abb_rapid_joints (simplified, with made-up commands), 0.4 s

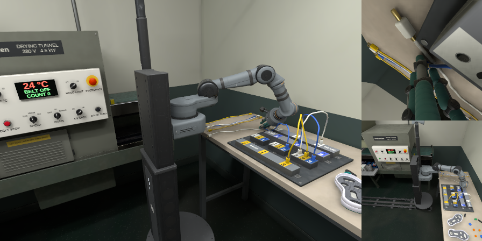R joints -5 35 69 82 40 74 -78, 657 22 873, 24 75 -62, -19 -59 -79, 26. Torso joints 793. Base. Camera -355 -874 1385, 39 86 -34, 90 -43 -5
MoveAbsJ [-4.9,34.9,68.7,82.1,39.5,73.7,-78.0], v10, fine, tool0;
g_MoveTo 26.2;
Set_torso [792.8];
Set_base [0.0,0.0,0.0];

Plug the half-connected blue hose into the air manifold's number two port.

MoveAbsJ [-4.7,34.8,69.1,81.7,39.6,73.7,-78.0], v10, fine, tool0;
g_MoveTo 16.2;
Set_base [0.1,0.0,0.0];
